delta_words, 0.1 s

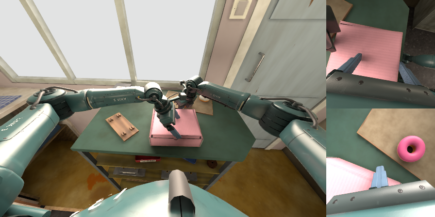R 104 432 494, -17 94 29, 85 -1 53, 0. L 68 392 328, 50 86 0, -7 4 -100, 103. Base. Head 6 41. Camera 481, 0 66 75, 100 0 0

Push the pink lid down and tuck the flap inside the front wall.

R down 1 tipaway 0 L down 13 near 5 tipnear 5 close 1 B500500500 E499500
